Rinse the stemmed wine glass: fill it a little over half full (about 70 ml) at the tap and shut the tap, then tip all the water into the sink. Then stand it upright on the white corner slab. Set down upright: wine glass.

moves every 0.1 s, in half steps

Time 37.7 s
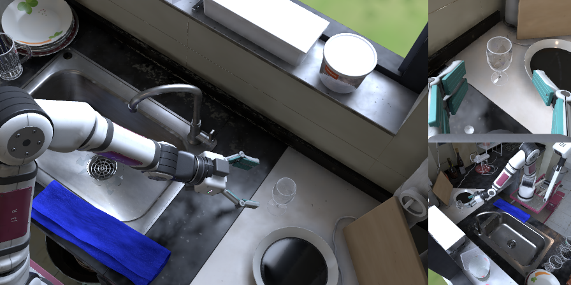C562 R539779375585553505506501400089e434682352

R476460497
R486476496
hold
R498496500
hold
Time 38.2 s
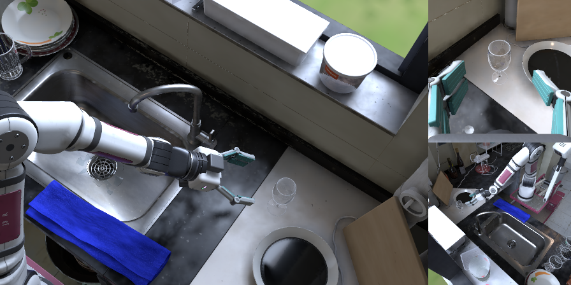C562 R537776375585553505506500400089e429679348

hold
R500496498
hold
hold
hold
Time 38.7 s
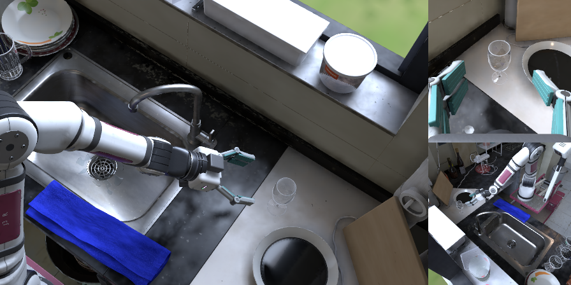C562 R537776375585553505506500400089e429679348

hold
hold
hold
hold
hold
